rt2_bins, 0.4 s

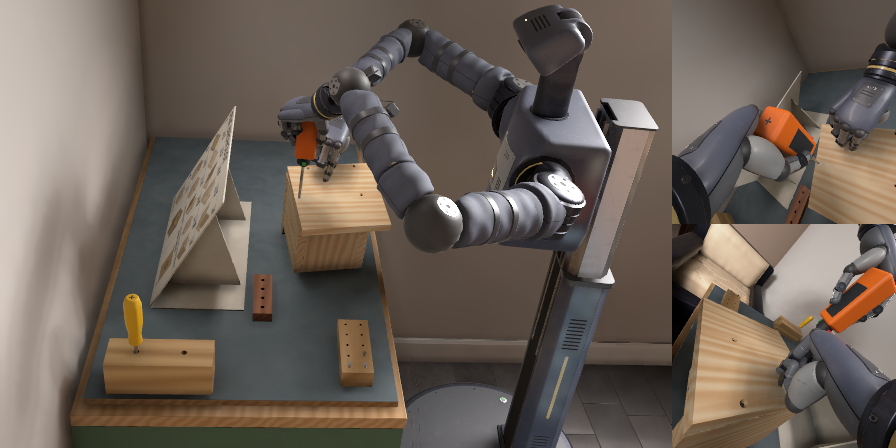R 489 -11 212, 19 29 -94, 21 92 33, 0, tips 21 44 80, 17 51 125, 7 43 74, -10 40 66, -22 39 59. L 542 82 339, 4 -19 -98, -81 56 -15, 29, tips 39 -23 122, 20 -72 125, 5 -62 122, -10 -43 56, -22 -42 51. Base. Camera 465 1508 1093, 0 -83 -55, -100 -5 8

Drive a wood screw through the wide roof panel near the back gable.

0 128 128 128 128 128 128 255 128 128 128 128 128 128 128 128 128 128 128 128 128 128 128 128 127 126 128 128 128 217 128 128 128 128 128 128 128 128 128 128 128 128 128 128 128 128 128 128
